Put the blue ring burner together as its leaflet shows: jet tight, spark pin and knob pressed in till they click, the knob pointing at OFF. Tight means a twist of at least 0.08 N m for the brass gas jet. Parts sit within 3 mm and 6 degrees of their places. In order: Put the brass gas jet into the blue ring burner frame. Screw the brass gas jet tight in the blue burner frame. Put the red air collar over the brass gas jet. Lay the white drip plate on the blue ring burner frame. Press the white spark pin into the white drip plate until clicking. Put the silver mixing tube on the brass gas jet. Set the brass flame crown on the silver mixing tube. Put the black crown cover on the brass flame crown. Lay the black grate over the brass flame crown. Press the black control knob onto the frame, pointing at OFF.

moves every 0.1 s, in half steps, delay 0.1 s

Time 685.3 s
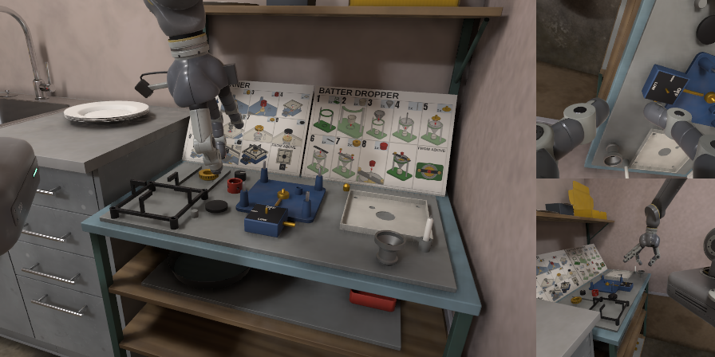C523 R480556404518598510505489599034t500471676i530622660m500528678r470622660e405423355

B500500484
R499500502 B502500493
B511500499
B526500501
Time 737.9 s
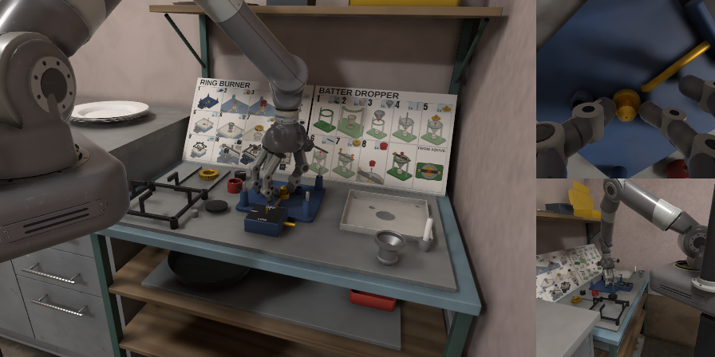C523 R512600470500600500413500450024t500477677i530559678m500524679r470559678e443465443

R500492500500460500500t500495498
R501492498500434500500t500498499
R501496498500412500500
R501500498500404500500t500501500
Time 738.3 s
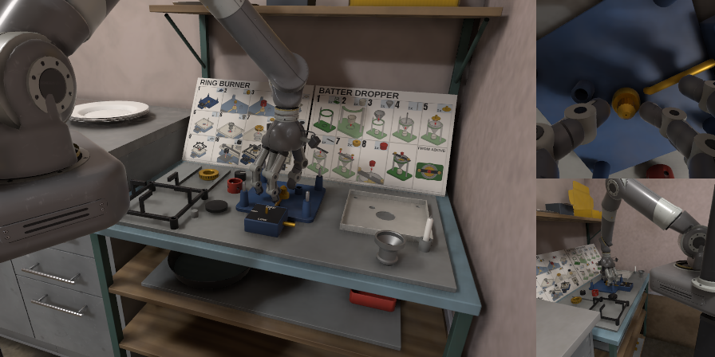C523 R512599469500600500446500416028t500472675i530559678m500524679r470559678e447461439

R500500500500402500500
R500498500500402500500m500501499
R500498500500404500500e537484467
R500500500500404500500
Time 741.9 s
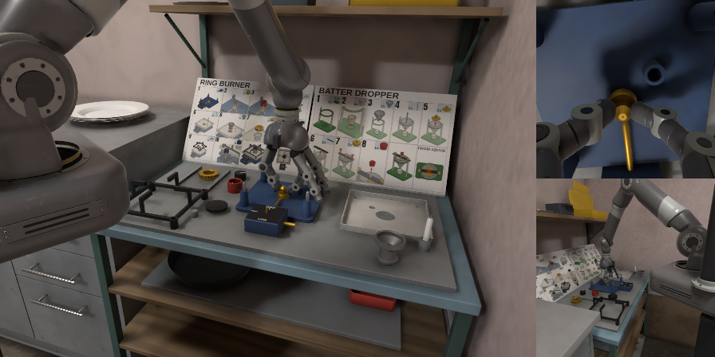C523 R512600470501600499589499454012t500479675i530601674m500514677r470603673e462457427

R498500499501518502500i500496502r500496502
R498502499501516502500i500496502r500495502
R498502499499510502500
hold
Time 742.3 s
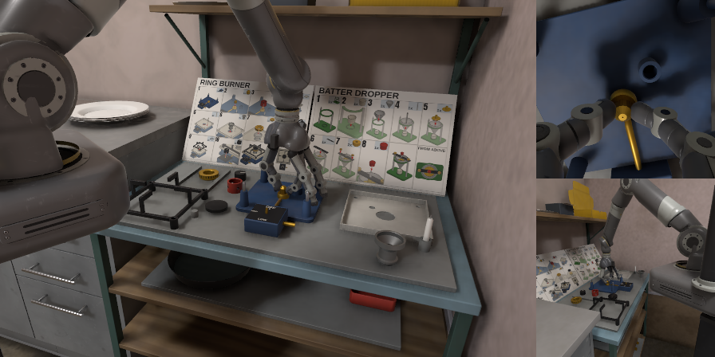C523 R512600470501600499583499445012t500479675i530595676m500514677r470596676e462457427

R498502499501502502500r500498501
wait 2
Rt500517493m500474487
Rt500506498m500491496
Rt500499500m500501500r500501500
Rt500498500m500502500
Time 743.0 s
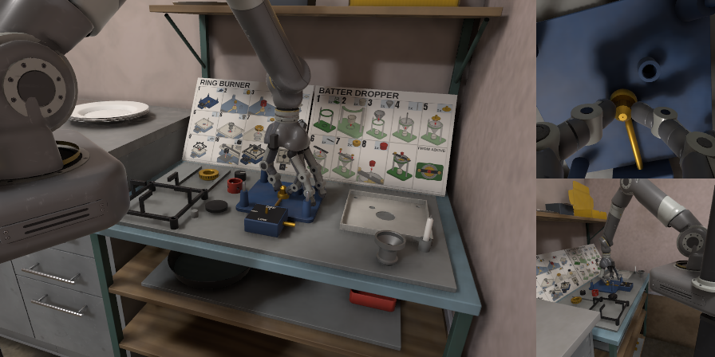C523 R512600470500600500583500444014t500478675i530595676m500516677r470595676e462457427

Rt500496500m500502500
R501500498500500500500t500495500m500503500
Rt500497500
Rt500500501i500507497m500505500r500506496
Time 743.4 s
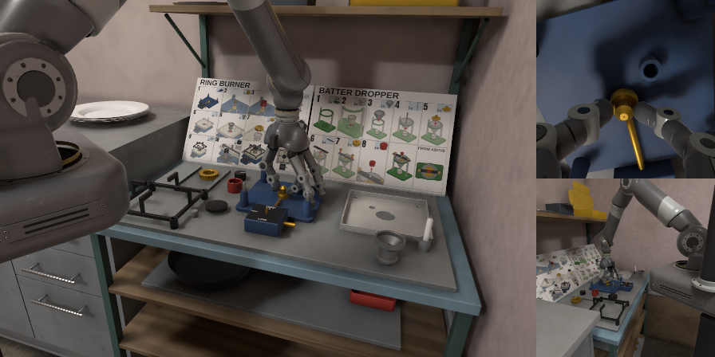C523 R512600469500600500583500444022t500474675i530595676m500519678r470596676e462457427

R502498501500498500500i500517491r500515491
R502500501500490500500t500500501i500517490m500504500r500517490
R500500500500478500500t500499500i500514491r500516490
R500500500500462500500i500512491r500513490
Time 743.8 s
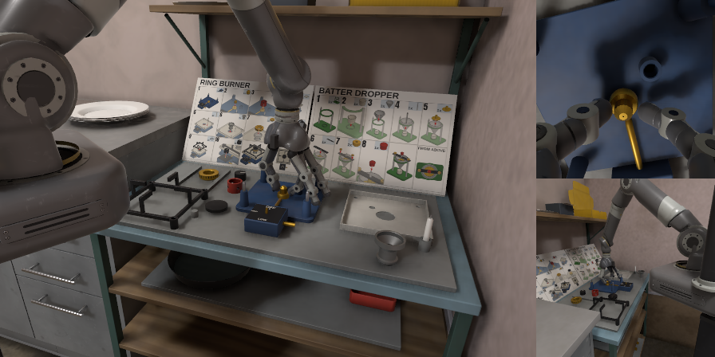C523 R512600470500600500586500449026t500474676i530611668m500524678r470611667e463457426

R500500500500452500500i500510492r500510492
R500500500500448500500r500507494
R500498500500450500500i500505496
R500498500500460500500i500504496
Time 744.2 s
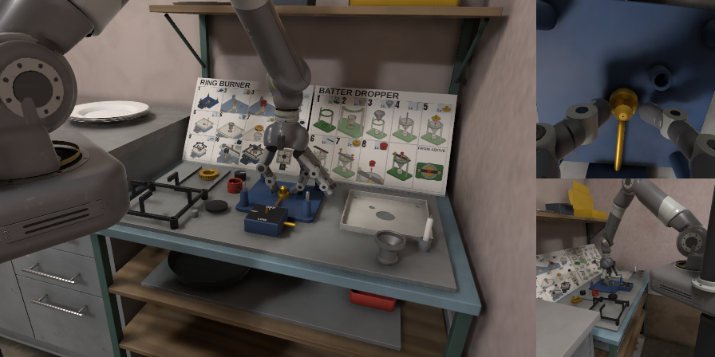C523 R512600470500600500599500488027t500473676i530622660m500524678r470624658e466456424

R500500500500472500500
R500500500500484500500
R500500500
hold
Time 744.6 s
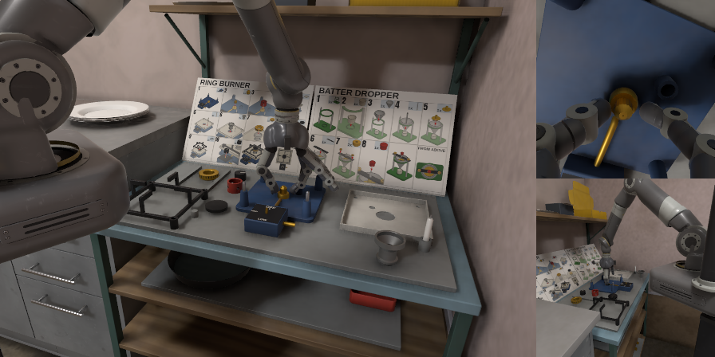C523 R512600470500600500600500502028t500473676i530624657m500524678r470624657e467456423

hold
Rt500505500m500496500
hold
Rm500496500
Rt500499500m500496500
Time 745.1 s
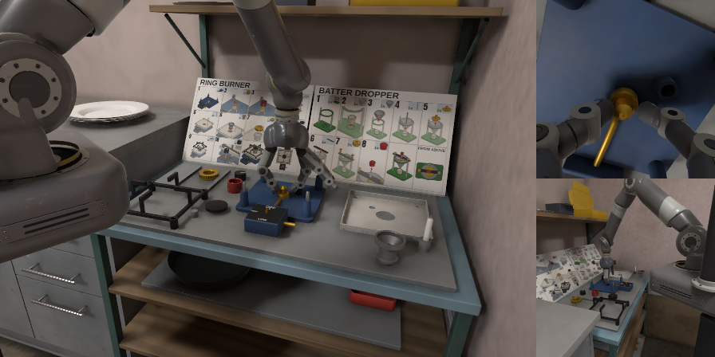C523 R512600470500600500600500502020t500477676i530625657m500520678r470624657e467456423

R500500500t500499500m500496500
Rm500496500
Rm500496500
Rm500496500
Rt500501500m500499500
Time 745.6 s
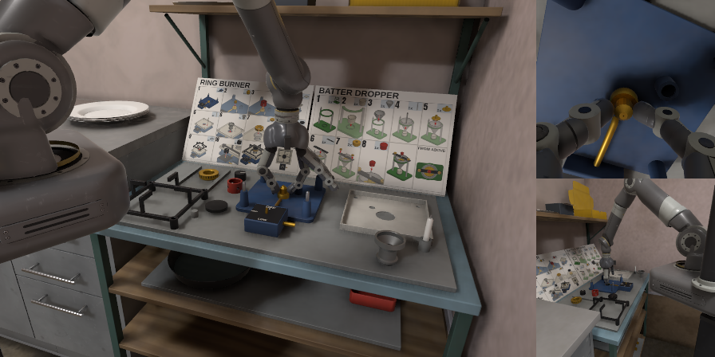C523 R512600470500600500600500502017t500476676i530625657m500516678r470624657e467456423

Rt500510497i500497503m500487494r500497503
Rt500519493i500493506m500474487r500493506
Rt500524489i500493506m500465480r500493506
Ri500492506r500492506
Rt500523490i500492506m500464480r500492506
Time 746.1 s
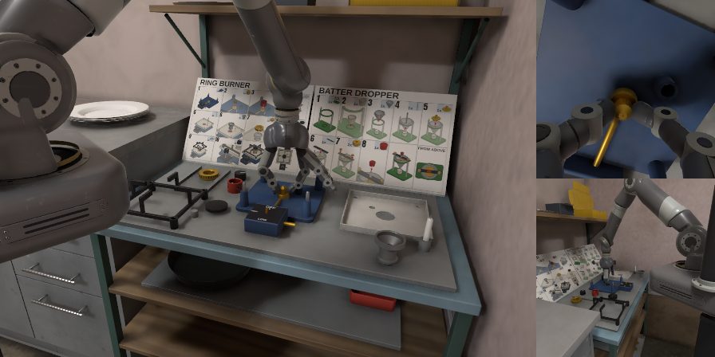C523 R512600470501600500600499502013t500479675i530617663m500515678r470617663e467456423

Ri500492506r500492506
Ri500492505r500492505
R500500500501504502500i500492505r500492505
R500500500501514502500i500492505r500492505
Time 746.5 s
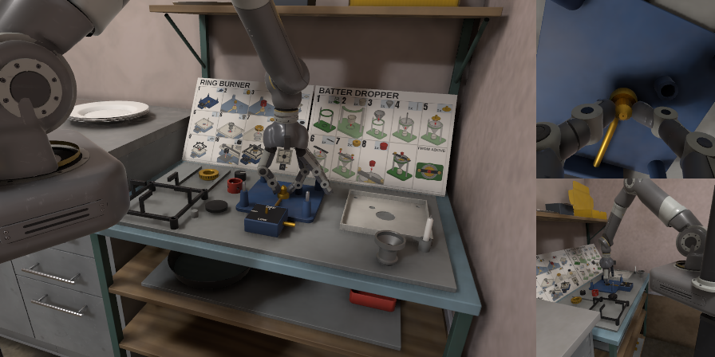C523 R512600470501600500600499501013t500479675i530608670m500515678r470608670e466456423

R500500500499524504500i500492505r500492504
R498500499499532504500
R498500499499538502500
R499502498499542502500r500495502
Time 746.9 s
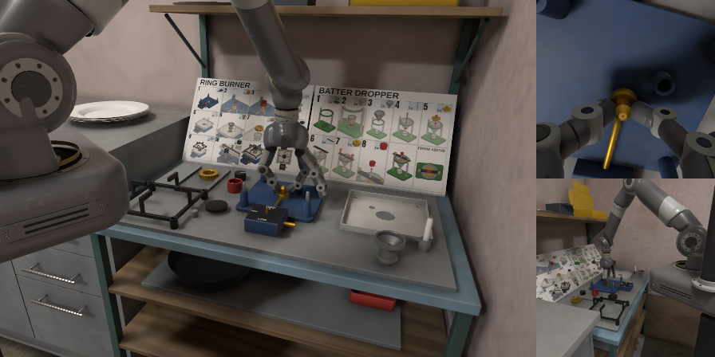C523 R512600470501600500597499478012t500479675i530599675m500514677r470598675e464456425

R498502499501538502500
R498502499501528502500
R498502499499518504500
hold
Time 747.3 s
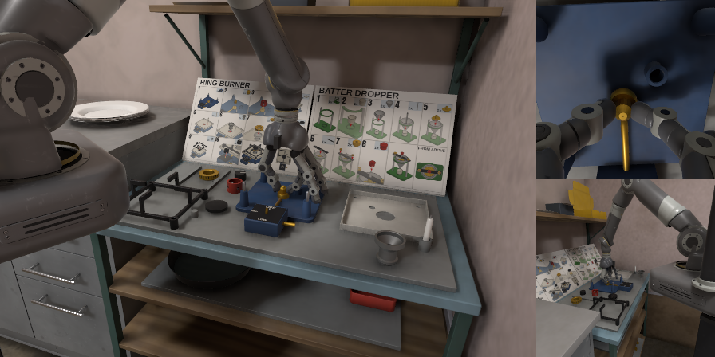C523 R512599470501600500590499457012t500479675i530599675m500514677r470595676e462456426

hold
R500502500501510502500
R500502500501518502500
R498502499499518502500
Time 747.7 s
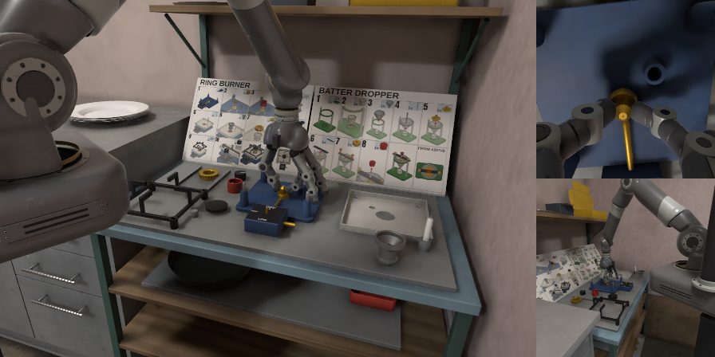C523 R512599470501600500587499451012t500479675i530599675m500514677r470594676e462456427

R498502499499518502500
R500502500501512502500
hold
hold
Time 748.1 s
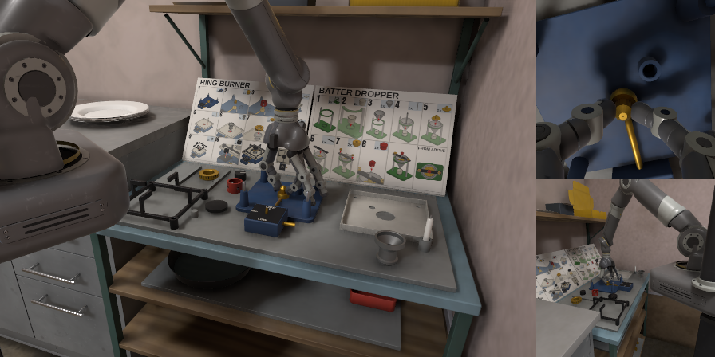C523 R512599470501600500583499445012t500479675i530599675m500514677r470594676e461457427

Rt500512496m500482492
Rt500501500m500499500
Rt500498500m500501500
Rt500497500m500502500
Rt500496500m500503500
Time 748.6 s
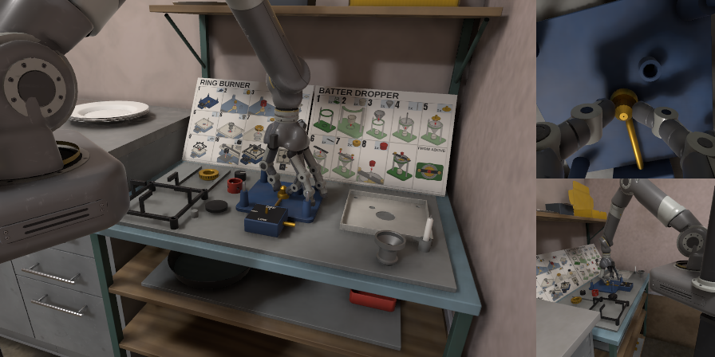C523 R512600470500600500583500444017t500477676i530599675m500517678r470594676e462457427

Rt500495500i500507496m500507500r500509496
Ri500514491m500507500r500517491
Rt500499500i500519487r500517490
Rr500516489
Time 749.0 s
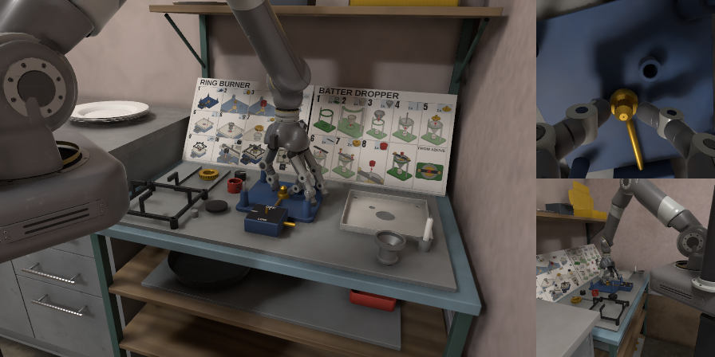C523 R512600470500600500583500444028t500472676i530612667m500524678r470609669e462457427

Ri500512491r500514490
R500500500500494500500i500507494r500511492
R500500500500484500500i500504496r500506495e511498491
R500500500500470500500i500501499
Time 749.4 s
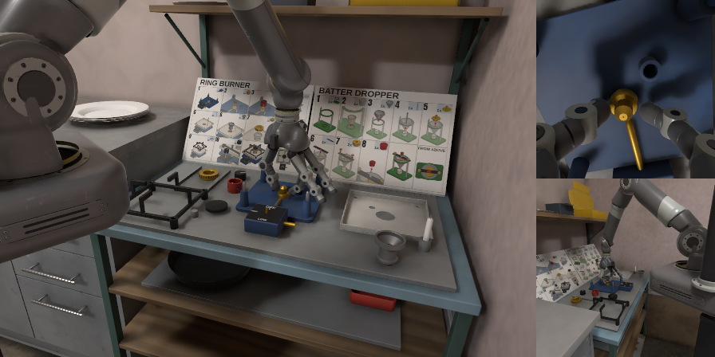C523 R512600470500600500586500449028t500473676i530621660m500524678r470623658e463457426

R501500498500458500500
R500498500500450500500i500503497r500503497
R500498500500448500500i500504496r500503497
R500500500500454500500i500504496
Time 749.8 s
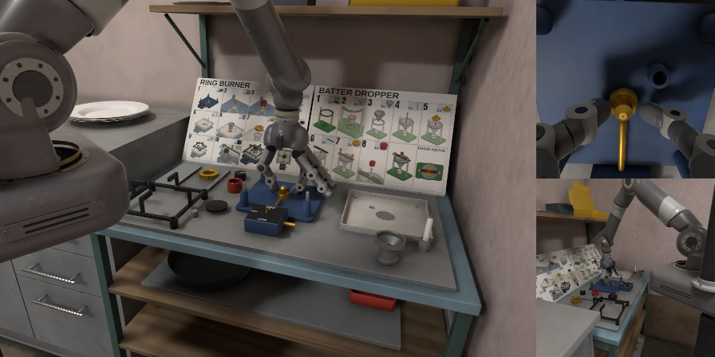C523 R512600470500600500598500478028t500473676i530621661m500525678r470623659e466456423

R500500500500464500500i500503497
R500500500500478500500
hold
Ri500503497
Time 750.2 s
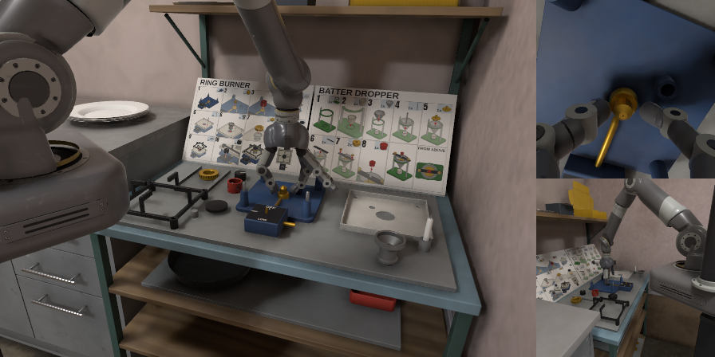C523 R512600470500600500600500502028t500473676i530619662m500525678r470622659e467456422

R500500500500500500500i500503497
Ri500503497
Rt500505500i500507494m500495500r500503498
hold
Rt500505500m500495500
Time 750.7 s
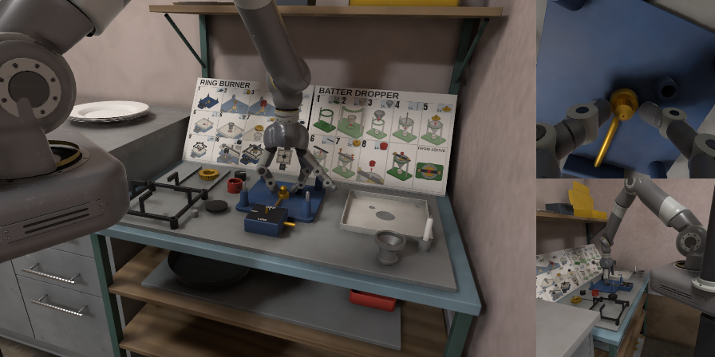C523 R512600470500600500600500502022t500476676i530622660m500521678r470623658e467456422

Rt500505500m500495500
Rt500499500m500495500
Rt500499500m500495500
Rt500505499m500494498r500500501
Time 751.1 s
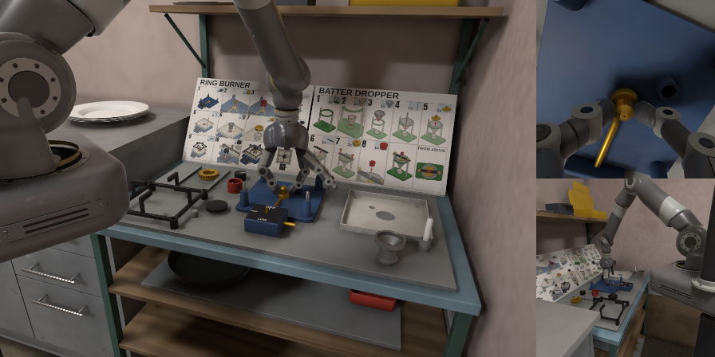C523 R512600470500600500600500502017t500477676i530625657m500517678r470625657e467456422

Rt500515495i500497503m500481492r500494505
Rt500524490i500493506m500470484r500493506
Rt500525489i500491508m500466481r500490508
Rt500525488i500492506m500464480r500494504
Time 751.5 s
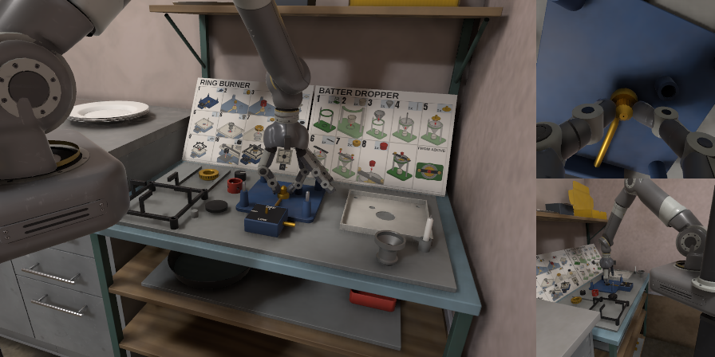C523 R512600470501600500600499502013t500479676i530619662m500516678r470614666e467456422

Rt500525489i500491506r500496503
Ri500494504r500499501
Ri500499501
R501500498499504502500
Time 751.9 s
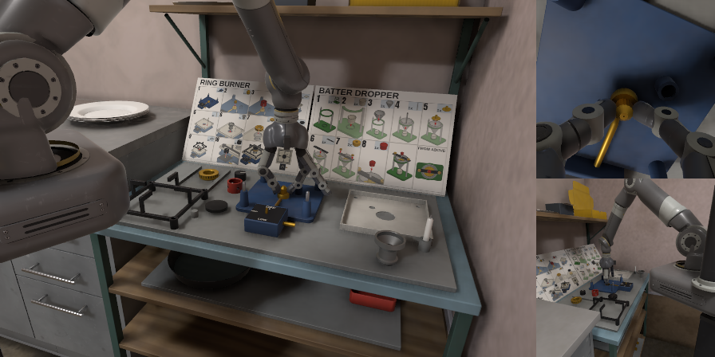C523 R512600470501600500600499501013t500479676i530605672m500516678r470609670e467456422

R501500498499512502500
R501500498499524502500i500501499r500499500
R501500498501534502500
R501500498501540502500r500498501
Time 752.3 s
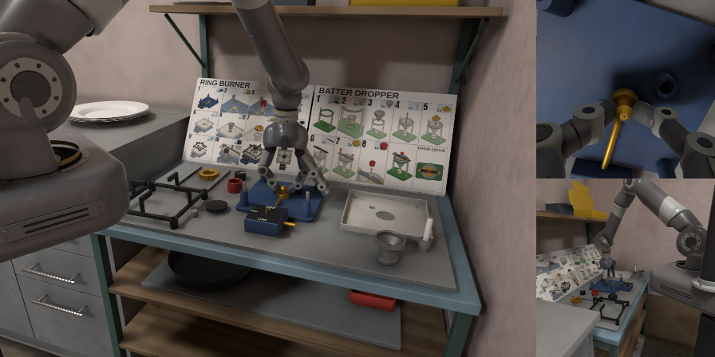C523 R512600470501600500599499485013t500480676i530605672m500516678r470607670e466456423

R500500500499542502500r500494503
R502500501499536502500
R501500498499528502500r500495503
R501500498499518502500r500495503
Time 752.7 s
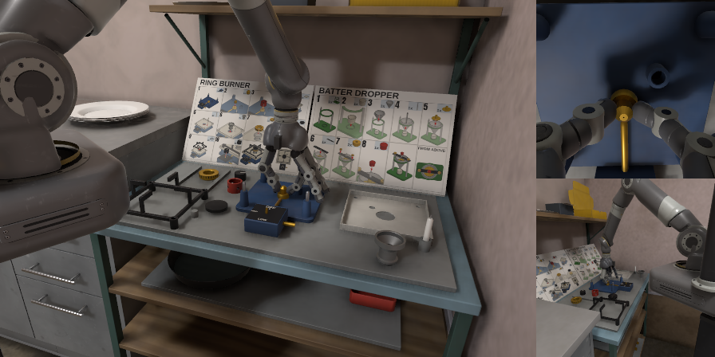C523 R512600470501600500591499458013t500480676i530603673m500516678r470601674e463456426

hold
R500500500501502504500
hold
hold
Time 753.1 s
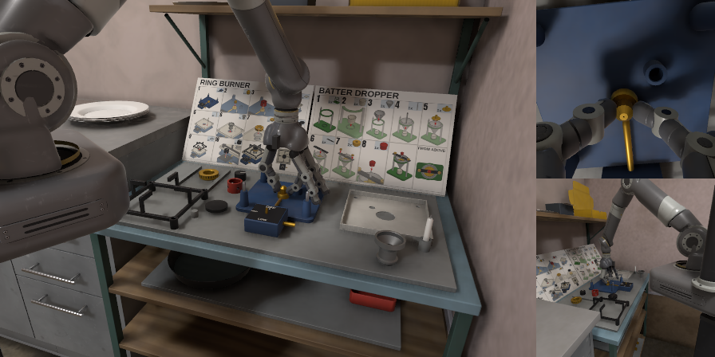C523 R512600470501600500590499457013t500480676i530603673m500516678r470598675e463456426

R501500498499508502500
R501500498499516502500
R500500500501520502500
R500500500501518502500
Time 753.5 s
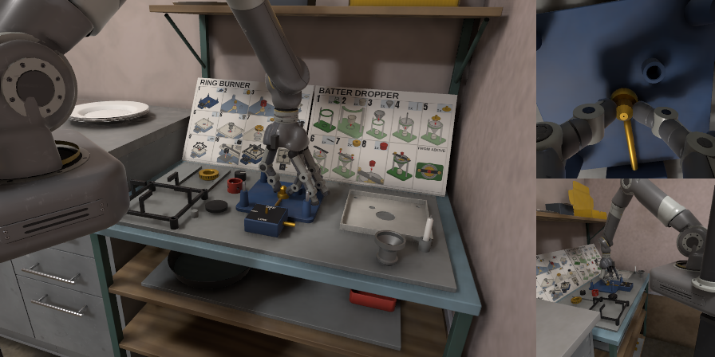C523 R512600470501600500586499448013t500480676i530603673m500516678r470598675e462456427

R502500501501512502500
hold
hold
Rt500513495i500503498m500480491
Rt500501500i500501500m500499500
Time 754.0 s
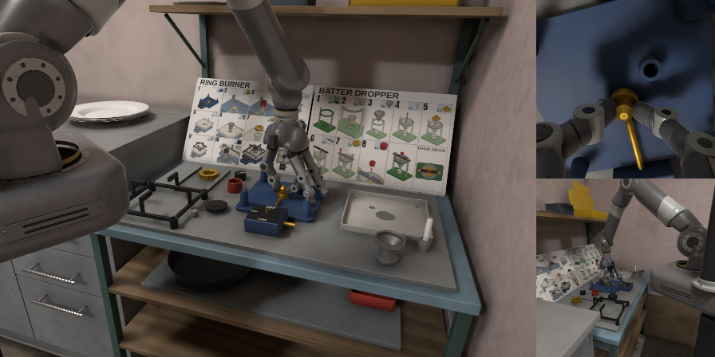C523 R512600470501600500583500445014t500480676i530603674m500516678r470598676e462456427

Rt500498500m500502500
R502500501t500497500m500503500
Rt500497500i500500501m500504500
Rt500493500i500506496m500509500r500508496
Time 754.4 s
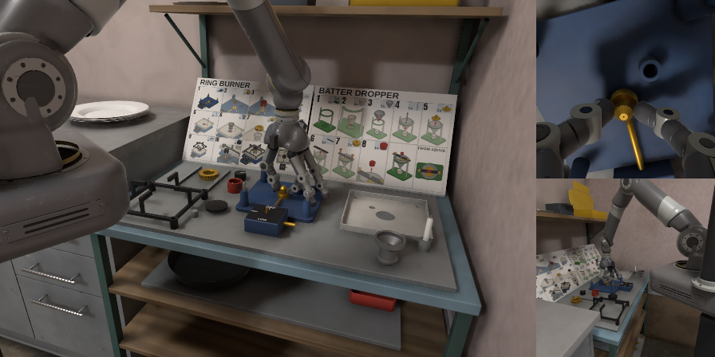C523 R512600470500600500583500444020t500476676i530603673m500519678r470598676e462457427

Rt500484500i500514491m500516500r500515491
Rt500483500i500515489m500518500r500514491
Ri500512491r500510493
Ri500509492r500510492
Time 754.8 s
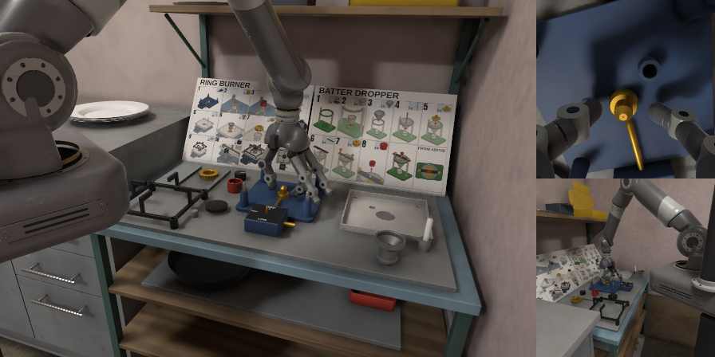C523 R512600470500600500583500444053t500460676i530618663m500537678r470613666e462457427

Ri500507494r500510492
Rt500499500r500508493
R500492500r500505496
R500478500
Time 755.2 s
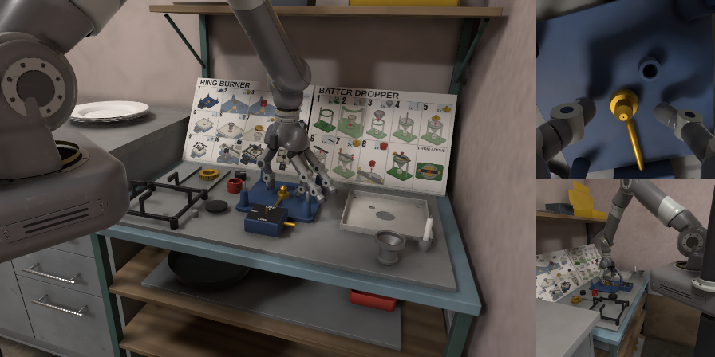C523 R512599470500600500583500444058t500458676i530624657m500539678r470622659e462456426

R494458500r500504497
R484440506r500503497
R462442516503500497500r500501499
R432466525511502491500
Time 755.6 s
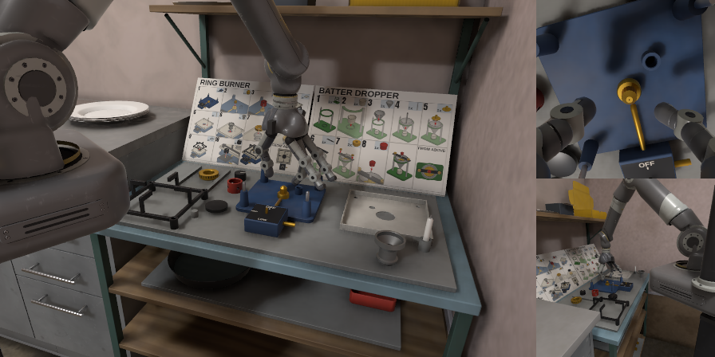C523 R508588471501600502583500444058t500458676i530624657m500540678r470625657e456449422

R411490534517504486500
R402502540519504487500
R402508540518502489500
R407512537518502489500
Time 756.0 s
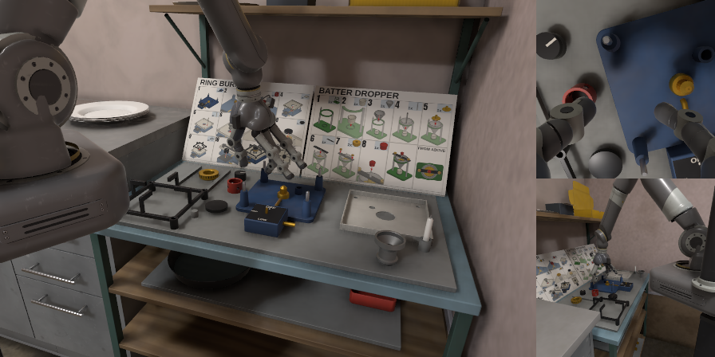C523 R488588480511598515581500442058t500458676i530624657m500540678r470625657e442443421

R429516527513502491500
R464524514506502495500
R490522505502500499500
R498512501
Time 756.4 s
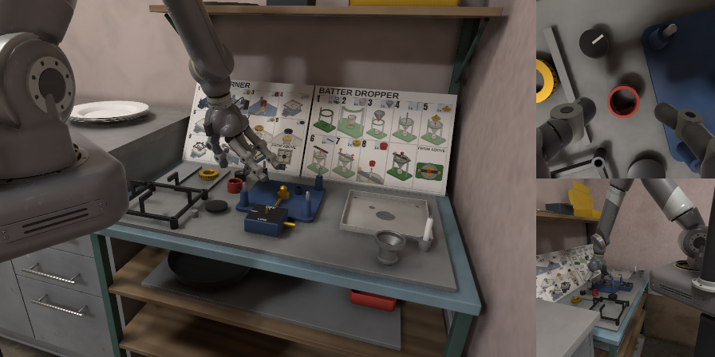C523 R478592484516597521581500441058t500458676i530624657m500540678r470625657e436443424

hold
hold
hold
R502512499
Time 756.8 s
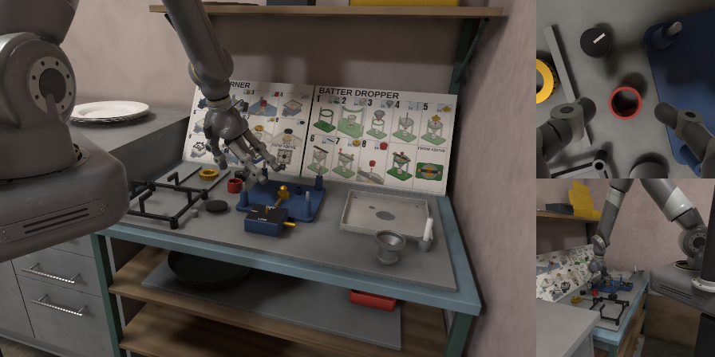C523 R478592484515597521581500441058t500458676i530624657m500540678r470625657e436443424

R500524500
R501536502
R500542500
R500534500
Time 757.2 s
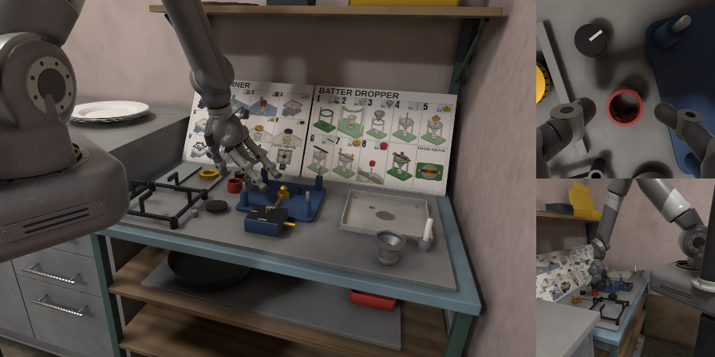C523 R478601484515597521581500441058t500458676i530624657m500540678r470625657e439448428

R500520500
R500508500
hold
R500500500
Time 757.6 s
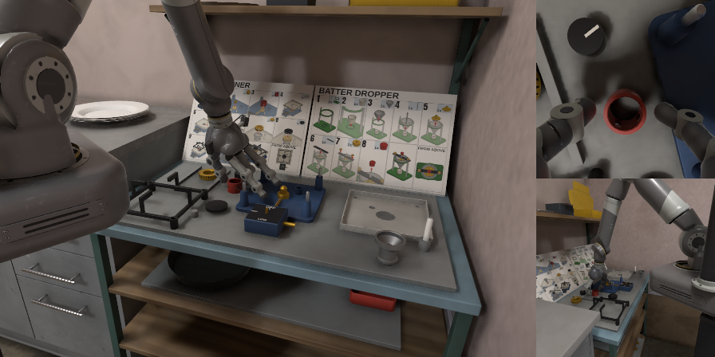C523 R478602484515597521581500441058t500458676i530624657m500540678r470625657e440449430

hold
Rt500505500m500495500
Rt500513500m500487500
Rm500487500
Rt500504499m500496499
Rt500511497i500496503m500484495r500497503
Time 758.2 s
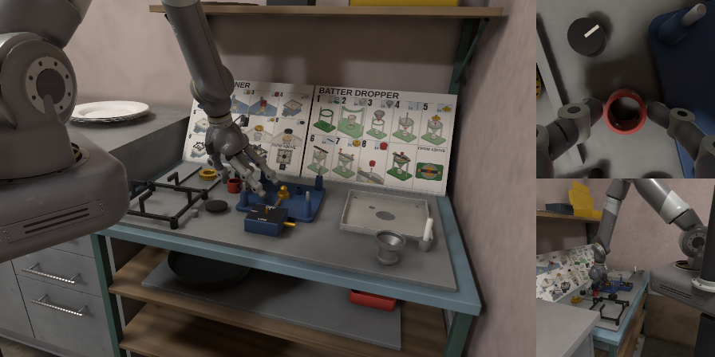C523 R478602484515597521581500441039t500467676i530624657m500530679r470625657e440449430

Rt500520493i500493506m500470488r500493506
R500498500t500526491i500492506m500463484r500493506
R500488500i500492506r500492506
R505474497t500525491i500492506m500463484r500492506
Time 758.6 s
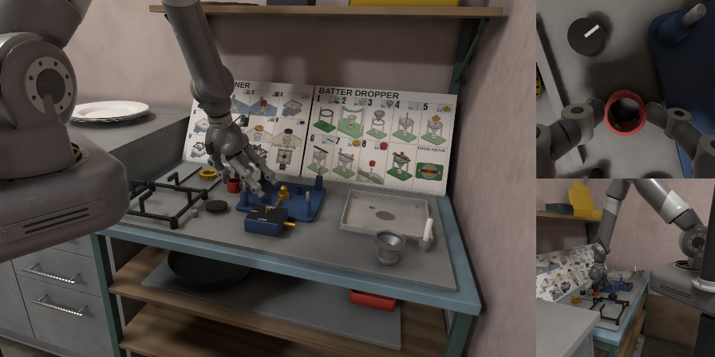C523 R478601484515597521581500441035t500470675i530616664m500528677r470617664e440449429

R525464487500496500500i500492505r500492506
R551462476500492500500i500492505r500492505
R574466468499490502500i500492505r500493505
R586472463499488502500i500492505r500494503
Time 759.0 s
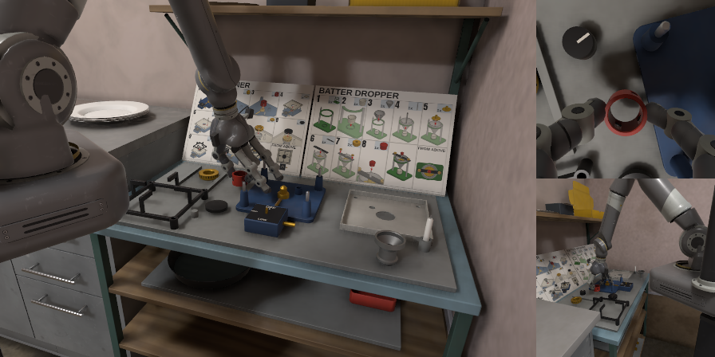C523 R488594480514597522584500445035t500470675i530606670m500528677r470607670e446444421

R589476460500486500500i500492504r500496502
R589476462500488500500i500493504r500499501
R577478467500490500500i500494503r500496502e556498454
R562486473500490500500r500497501e547502462
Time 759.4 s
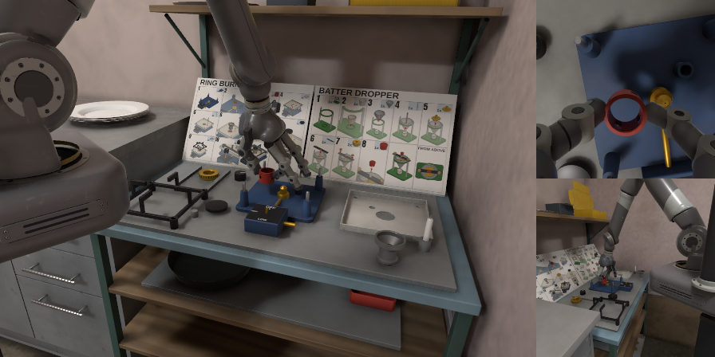C523 R505589472512597523588500453035t500470675i530598675m500528677r470605672e459443411

R539500482r500501499
R514512494r500498501
R502512499
hold
